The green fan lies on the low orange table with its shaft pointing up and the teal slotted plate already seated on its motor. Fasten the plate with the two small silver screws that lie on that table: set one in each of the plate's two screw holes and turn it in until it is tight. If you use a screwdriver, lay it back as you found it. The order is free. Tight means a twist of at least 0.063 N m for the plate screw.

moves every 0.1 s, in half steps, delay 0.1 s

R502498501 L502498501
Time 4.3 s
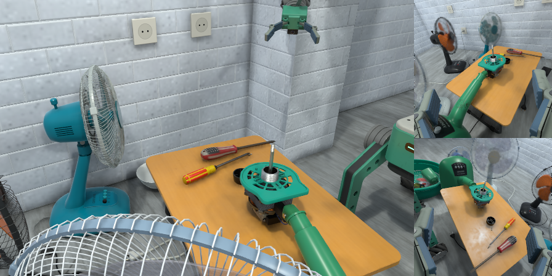C528 R560554499477541412403500525116e551450548 L605566360416524548548493588116e687487295

R497502501504496506500 L496500500501500498500
R491508500508488515500 L489504499502500496500
R482518501518476528500 L477510498502502492500
R471530502526464543500 L465516499504502486500
R462538502532456555500 L450524499507502481500
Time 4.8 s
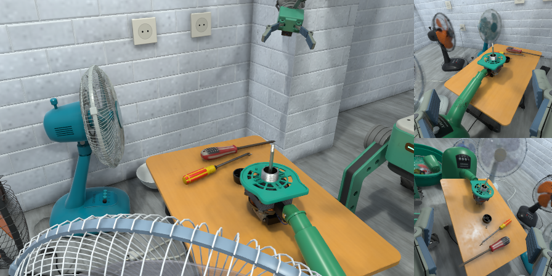C528 R557558499483547414403478507116e550449544 L600569360418529549548488587116e682487296

R459542503534452560500 L442530497507502475460
R460544501536448561500 L434534496506502472460
R461544499535448563500e486504463 L429536496506502472466
R461544499535448563500 L428536498506500472500
R461542499535448563500 L433534497506500472500
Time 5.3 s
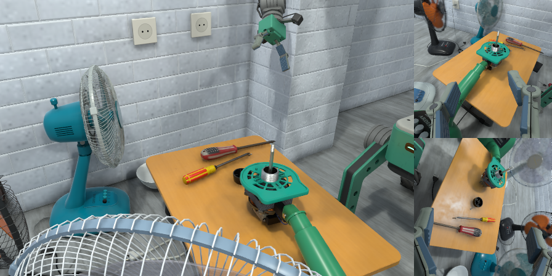C528 R545571500490565425438437454116e546451534 L582578359427544553545471585070e662485302

R463542494535446563500 L437534497505498471500
R464540492533446562460 L438532495504498473500
R465542490535446563460 L442530497503498475500
R467542487536446561460 L444528496505498476500
R469542481538446560500 L444528496504496478500
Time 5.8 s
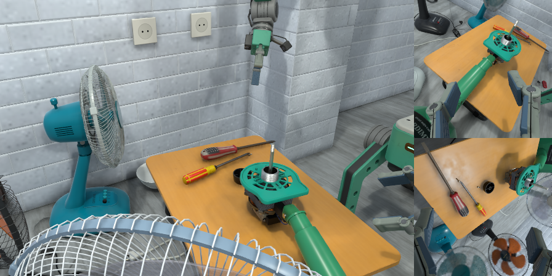C528 R535583497482579441507442419116e542456521 L566588358439557555535457583070e639483316

R470542475541446559500e490538385 L444526496502496477500
R473542468543446555460e498546362 L448526498502496477500
R477544460546446552472e513552340 L451524497501496478500
R484544453548450544500 L459522498501496483500
R490542445551456533500 L465516499500498485500
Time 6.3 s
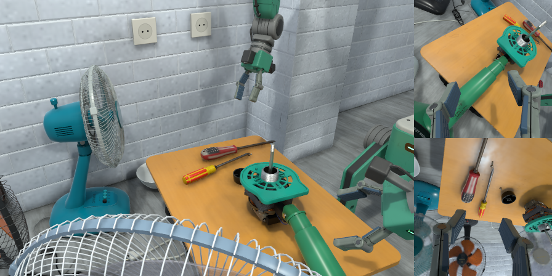C528 R528596488467586462565492425050e544467485 L552595358450567555524450583070e624487335

R500538434551460517500 L475512497501498489500
R508534422552464502500 L483506499499498493500
R518532418548468487500 L492502498500498496500
R524526421540472477500
R524522430530476470500
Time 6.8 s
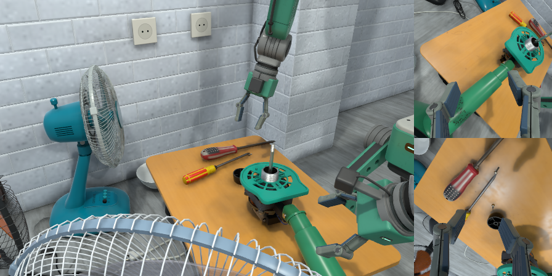C528 R531606469477597491587516453050e559472455 L548597357455570555520448583070e621491341

R524518438520480467500
R517514453511484472500
R511512467506488478500
R506508483501494487500
R503502495500498496500
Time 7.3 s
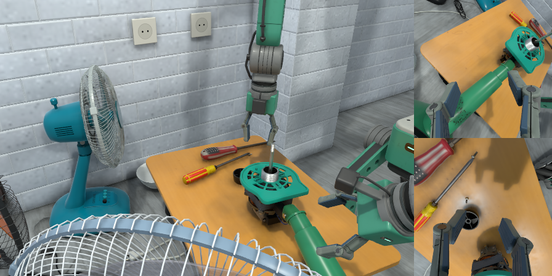C528 R535611457500600500594500466050e548474473 L548597357454570555520448583070e621490341

hold
hold
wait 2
R504496502 L504496502
R504494502 L504494502
hold
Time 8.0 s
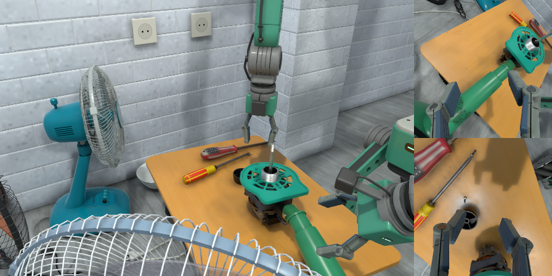C528 R535611457500600500594500466050e548473473 L548597357454570555520448583070e621490341

hold
hold
B504498498
B514492492
B523487487
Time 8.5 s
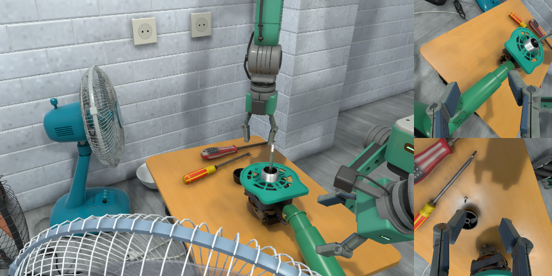C528 R533610458499600500594501465050e545473474 L545597358454570556521448583070e617490341

B524487487
B514492492
hold
hold
hold
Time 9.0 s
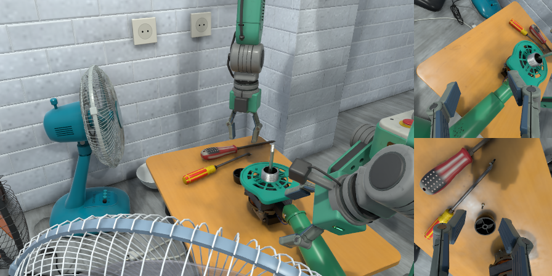C528 R526610462500600500593500463050e539473478 L535597362456570556523448582070e607490343

hold
hold
L502496501
hold
hold
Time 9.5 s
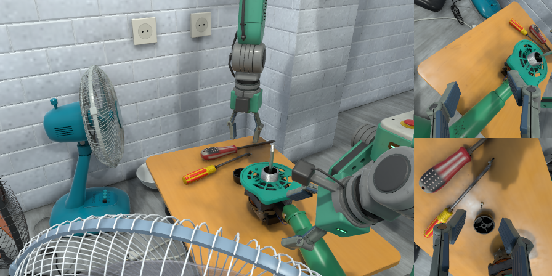C528 R526610462500600500593500463050e539473478 L535597362456570556523448582070e608490343

R501514498 L502496501
R501534498500500500477
R501554498
R501562498
R501552498
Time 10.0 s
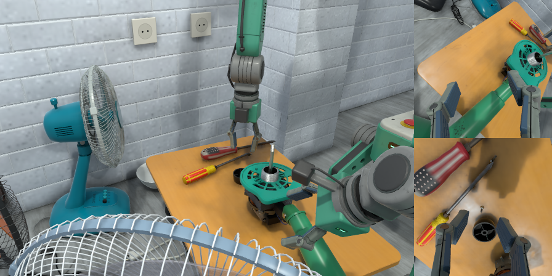C528 R526621461500600500593500463027e539484478 L535597362456570556523448582070e607490343

R500534500
R500514500
hold
hold
hold
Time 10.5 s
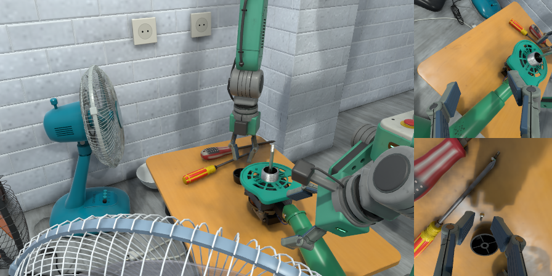C528 R526626461500600500593500463027e540490479 L535597362456570556523448582070e607490343

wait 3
R501494498
hold
hold
R502498501
hold
R502500501500500500497
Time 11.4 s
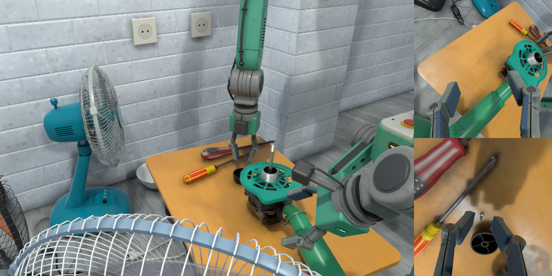C528 R526626461500600500593500463027e540489479 L535597362456570556523448582070e607490343

R502504501
R501506503
R501508503500500500494
R503508503500500500491
R504508502
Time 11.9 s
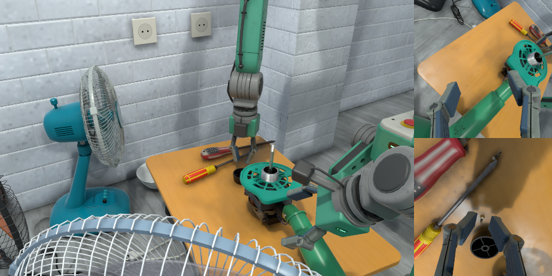C528 R526629462500600500593500463018e540492479 L535597362456570556523448582070e607490343

R502508501
R502508501
R502508501
R502508501
R500508500
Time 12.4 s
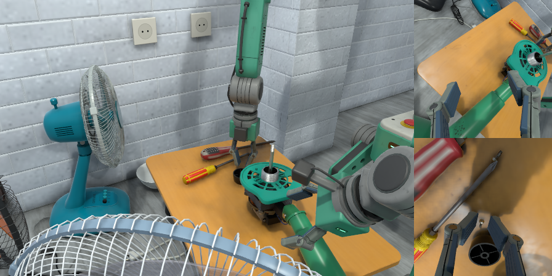C528 R526632462500600500593500463018e540495480 L535597362456570556523448582070e607490343

R500506500
R502504501
R502504501
R502502501
R502500501
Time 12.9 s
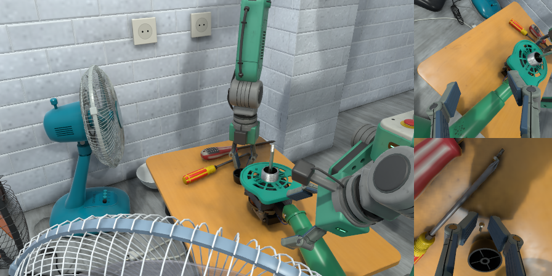C528 R526634462500600500593500463018e541498480 L535597362456570556523448582070e607490343

R500500500
R500500500
R502500501
R502500501
R502502501
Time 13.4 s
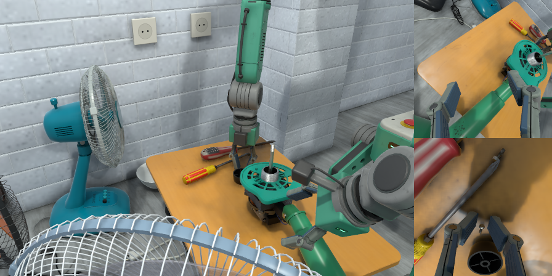C528 R526634462500600500593500463018e541498481 L535597362456570556523448582070e607490343

R502496501
hold
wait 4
R499496497
R500496496
hold
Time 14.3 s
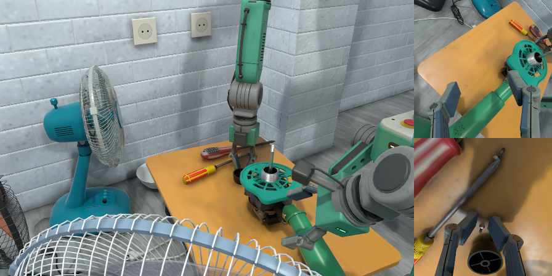C528 R526634461500600500593500463018e541498480 L535597362456570556523448582070e607490343

hold
R500498500500500500482
hold
hold
hold
hold
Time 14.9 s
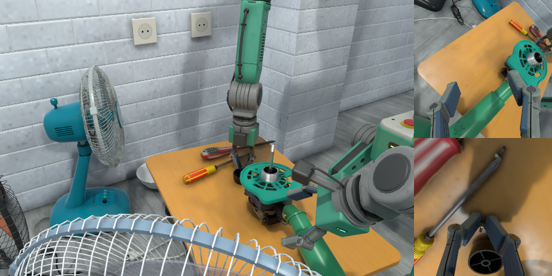C528 R526635461500600500593500463008e541499481 L535597362456570556523448582070e607490343

hold
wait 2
R502486501
R503474499
R503456497497504501500
R507446494493510501500
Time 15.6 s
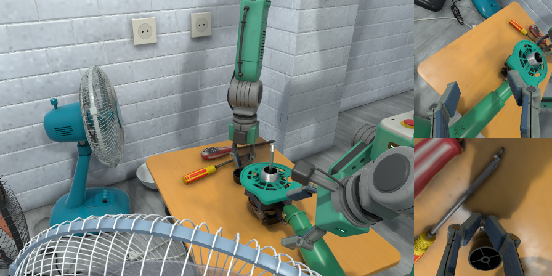C528 R526630461500600500592500462008e540494479 L535597362456570556523448582070e607490343

R513442486488518503500
R519444480483524504500
R520448478479528504500
R521454476478530501500
R523462477478532501500
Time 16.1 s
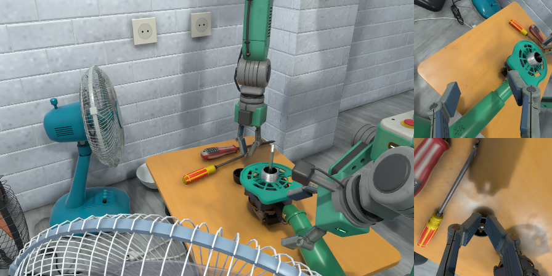C528 R530616456495599484582495443008e541479473 L535597362456570557523448582070e607490343

R523464477477530499500
R520466478477530499500
R518468479476530496500
R518472477476530496500
R518472479476530494500
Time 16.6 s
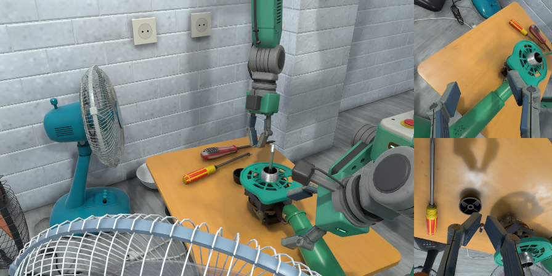C528 R534609451490594467565481426008e540473476 L535597362456570557523448582070e607490343

R518472479475528494500
R518474479475528492500
R518476479476528490500
R518476479476528490500
R517478481476528490500
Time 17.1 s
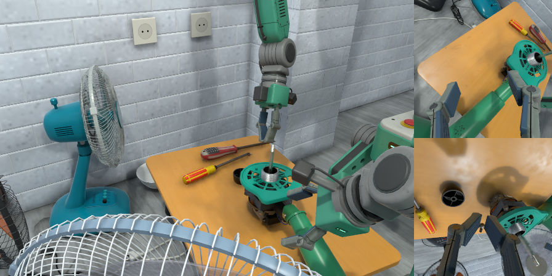C528 R539603445485586451541460418008e536473486 L535597362456570557523448582070e607490343

R516478483475528487500
R516480483476526485500
R516480483476526485500
R515480480476526485500e494524541
R514480482476526485500e495528542
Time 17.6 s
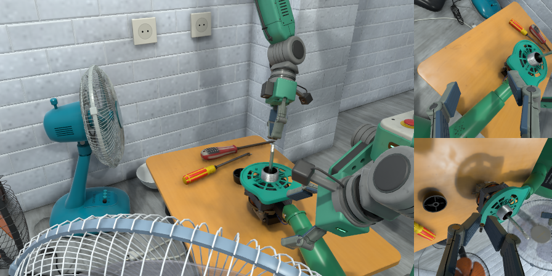C528 R543598440481576438514439422008e533479499 L535597362456570556523448582070e608490343

R514482482477524484500
R513484484477524484500
R511484483477526484500
R513484484477526482500
R513486484478524480500
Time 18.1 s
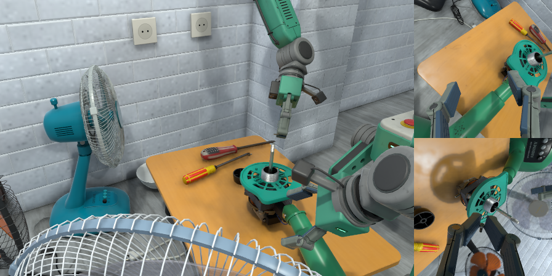C528 R546594436476565428487424436008e533487510 L535597362456570556523448582070e607490343

R511486485479522482500
R506490492485514489500
hold
hold
hold
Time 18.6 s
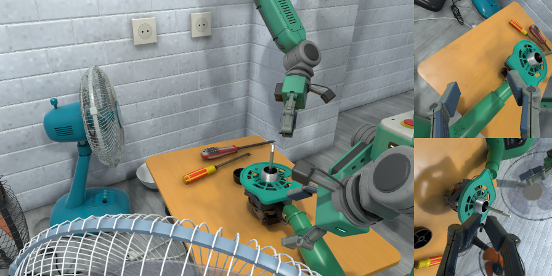C528 R547592433473558423471419449008e533492515 L535597362456570556523448582070e607490343

R505494493492510492500
R510490487483520484500
R511488485478524480500
R508488486478524480500
R508490486479522478500
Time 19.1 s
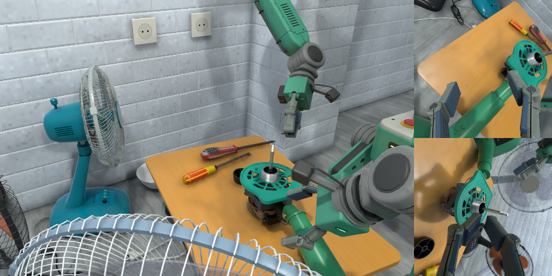C528 R549591431468553421455418464008e535499518 L535597362456570556523448582070e608490343

R508490486479522478500
R508492486478524480500
R507492488478524480500
R505492487478524480500
R505494487479524478500
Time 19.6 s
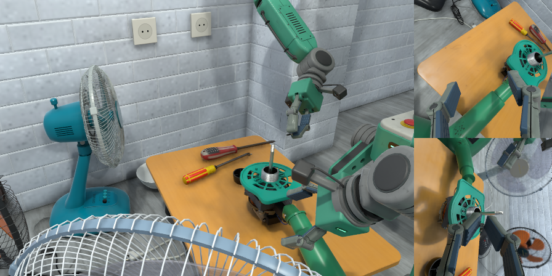C528 R551589427461544419435425491008e538508522 L535597362456570556523448582070e608490343

R505496487479524478500
R503496488478524480500
R503498488478524480500
R503500488478524480500
R502500490478524480500
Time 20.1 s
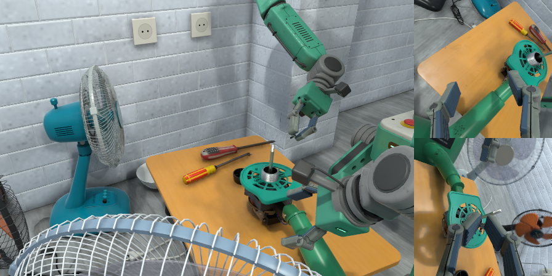C528 R551589424451537421422441521008e543518522 L535597362456570556523448582070e608490343

R500502489479524482500
R498504490479526482500
R498504490477526482500
R497506492477526482500
R495508491478526484500
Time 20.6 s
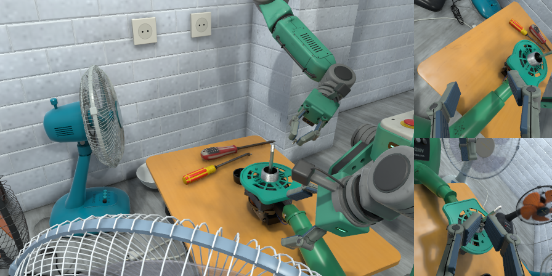C528 R551591421439531427422462549008e549527520 L535597362456570556523448582070e608490343

R495510491478526486500
R492512492478526486500
R490516493475526487500
R489520491475526487500
R488524493476526490500
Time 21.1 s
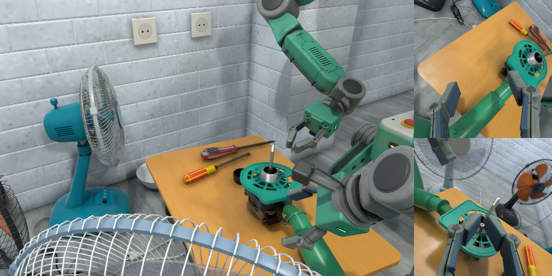C528 R548595419426526437433485573008e556537516 L535597362456570556523448582070e607490343

R483526493475524492500
R484528491479518493500
R486526492484514496500
R490520493492508499500
R493514495496504498500
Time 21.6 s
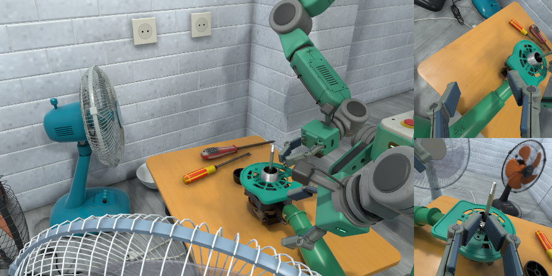C528 R544603416417520447447504584008e563544510 L535597362456570556523448582070e607490343

R496508498
hold
hold
R500496500
hold
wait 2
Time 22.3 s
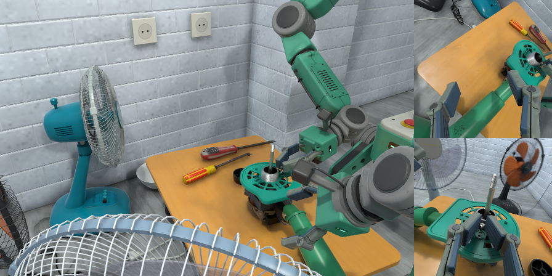C528 R543605416417520447447504585008e564544509 L535597362456570556523448582070e607490343

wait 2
R499498502
R502500501
R502502501
hold
R502500501
R502500501
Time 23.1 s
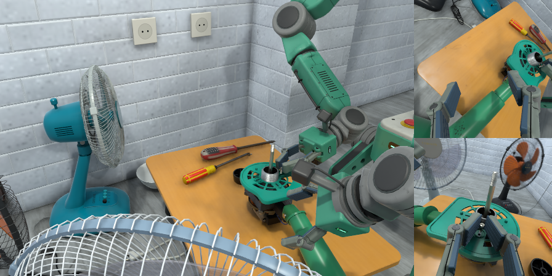C528 R543605416417520448447504585008e564545509 L535597362456570556523448582070e607490343

R502500501
hold
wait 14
R501496498
hold
hold
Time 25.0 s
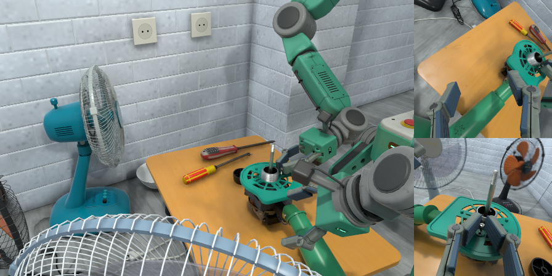C528 R543606416417520447447504585008e564545509 L535597362456570556523448582070e607490343

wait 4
R502498501
hold
hold
R500498500
R500500500
R502500501
R501500503
R499500502
R500500500
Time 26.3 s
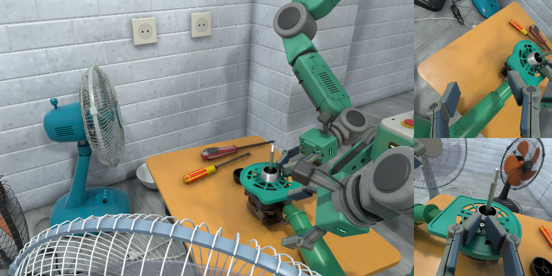C528 R543606416417520447447504585008e565545508 L535597362456570556523448582070e607490343

R502500501
R502500501
hold
R500498500
hold
